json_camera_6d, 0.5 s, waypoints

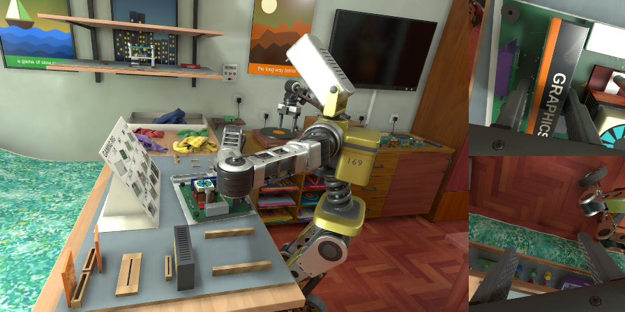R 266 -143 1382, -8 93 37, 69 32 -66, 69. L -21 121 987, -8 93 36, -92 7 -38, 39. Base. Camera 558, 8 -93 -36
{"right": {"position": [0.266, -0.143, 1.382], "rotation": [0.724, -0.201, 0.660, 0.686, 0.317, -0.655], "gripper": 0.069}, "left": {"position": [-0.021, 0.121, 0.987], "rotation": [0.378, 0.365, -0.851, -0.923, 0.071, -0.379], "gripper": 0.039}, "base": [0.000, 0.000, 0.000]}

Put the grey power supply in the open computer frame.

{"right": {"position": [0.266, -0.142, 1.382], "rotation": [0.724, -0.202, 0.660, 0.686, 0.316, -0.656], "gripper": 0.069}, "left": {"position": [-0.020, 0.106, 0.981], "rotation": [0.377, 0.359, -0.854, -0.923, 0.075, -0.377], "gripper": 0.039}, "base": [0.000, 0.000, 0.000]}
